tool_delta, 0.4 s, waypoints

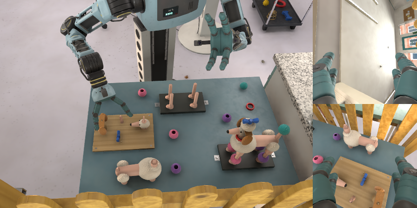R -164 810 492, 31 69 -65, -90 0 -43, 112, tips 19 -66 131, 19 66 131, -19 66 131, -19 -66 131. L 158 459 521, -40 -59 -70, 7 74 -67, 112, tips 19 66 131, 19 -66 131, -19 -66 131, -19 66 131. Base. Camera 981, 0 82 57, 100 0 0

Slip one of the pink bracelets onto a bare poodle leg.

R500500500t500500500i500500500m500500500r500500500 L617731411401438343500i500500500m500500500r500500500 B500500500
